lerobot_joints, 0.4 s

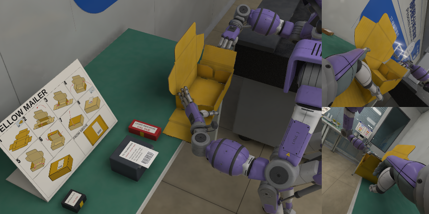R joints 51 42 -14 87 109 -86 -75, 466 -191 882, 2 48 -88, 3 88 48, 32, tips 15 24 124, 21 71 125, 4 70 125, -12 70 121. L joints 22 32 -4 95 124 -56 -24, 429 132 865, -12 -97 -20, -94 17 -28, 96, tips 5 14 120, 27 -143 97, 5 -153 102, -9 -152 87. Torso joints 406. Base. Camera 89 1122 1821, 35 -63 -69, -88 -48 -1
{"right_j1.pos": 51.3, "right_j2.pos": 42.3, "right_j3.pos": -13.5, "right_j4.pos": 87.3, "right_j5.pos": 109.2, "right_j6.pos": -85.5, "right_j7.pos": -74.9, "right_grip.pos": 33, "right_thumb_x.pos": 15.1, "right_thumb_y.pos": 23.6, "right_thumb_z.pos": 124.5, "right_index_x.pos": 20.8, "right_index_y.pos": 70.5, "right_index_z.pos": 125.3, "right_middle_x.pos": 3.6, "right_middle_y.pos": 70.3, "right_middle_z.pos": 125.2, "right_ring_x.pos": -12.3, "right_ring_y.pos": 70.5, "right_ring_z.pos": 121.3, "left_j1.pos": 22.4, "left_j2.pos": 32.2, "left_j3.pos": -3.7, "left_j4.pos": 95.5, "left_j5.pos": 124.0, "left_j6.pos": -55.8, "left_j7.pos": -24.2, "left_grip.pos": 100, "left_thumb_x.pos": 5.1, "left_thumb_y.pos": 14.2, "left_thumb_z.pos": 120.4, "left_index_x.pos": 26.9, "left_index_y.pos": -143.2, "left_index_z.pos": 96.9, "left_middle_x.pos": 4.8, "left_middle_y.pos": -153.0, "left_middle_z.pos": 102.0, "left_ring_x.pos": -9.2, "left_ring_y.pos": -152.4, "left_ring_z.pos": 86.8, "t1.pos": 406.4, "forward.pos": 0.0, "left.pos": 0.0, "turn_left.pos": 0.0}

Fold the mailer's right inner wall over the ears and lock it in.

{"right_j1.pos": 52.3, "right_j2.pos": 41.0, "right_j3.pos": -14.3, "right_j4.pos": 86.7, "right_j5.pos": 109.3, "right_j6.pos": -85.8, "right_j7.pos": -74.7, "right_grip.pos": 33, "right_thumb_x.pos": 15.2, "right_thumb_y.pos": 23.5, "right_thumb_z.pos": 124.5, "right_index_x.pos": 20.8, "right_index_y.pos": 71.2, "right_index_z.pos": 125.2, "right_middle_x.pos": 3.6, "right_middle_y.pos": 70.3, "right_middle_z.pos": 125.2, "right_ring_x.pos": -13.0, "right_ring_y.pos": 70.8, "right_ring_z.pos": 121.3, "left_j1.pos": 22.9, "left_j2.pos": 32.6, "left_j3.pos": -4.6, "left_j4.pos": 94.8, "left_j5.pos": 123.7, "left_j6.pos": -55.6, "left_j7.pos": -22.3, "left_grip.pos": 100, "left_thumb_x.pos": 4.1, "left_thumb_y.pos": 11.8, "left_thumb_z.pos": 121.1, "left_index_x.pos": 26.9, "left_index_y.pos": -143.2, "left_index_z.pos": 96.9, "left_middle_x.pos": 4.3, "left_middle_y.pos": -152.9, "left_middle_z.pos": 102.2, "left_ring_x.pos": -21.7, "left_ring_y.pos": -153.0, "left_ring_z.pos": 84.8, "t1.pos": 406.2, "forward.pos": 0.0, "left.pos": 0.0, "turn_left.pos": 0.0}
